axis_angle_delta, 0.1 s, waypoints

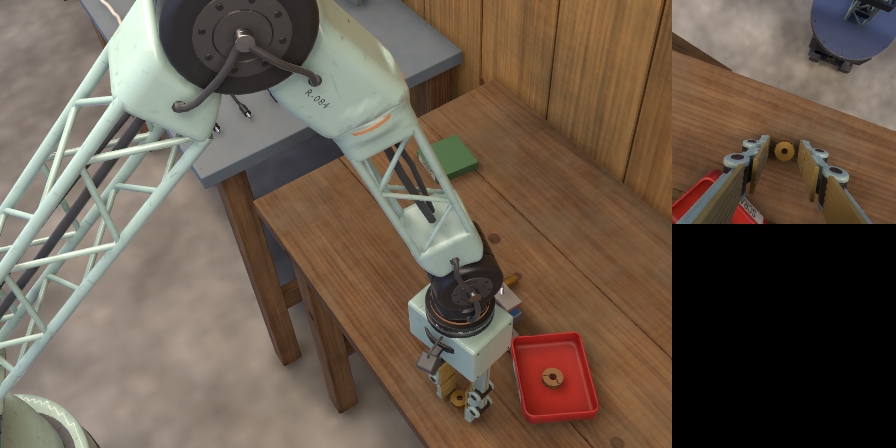R 652 -183 25, 0 0 -100, -21 98 0, 44. Camera 313 -652 1140, 24 60 -76, 86 -50 -12

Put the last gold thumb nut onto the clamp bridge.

position: 0.0 0.0 0.1; rotation: -0.77 0.20 -0.60 0.2; gripper: 2.0
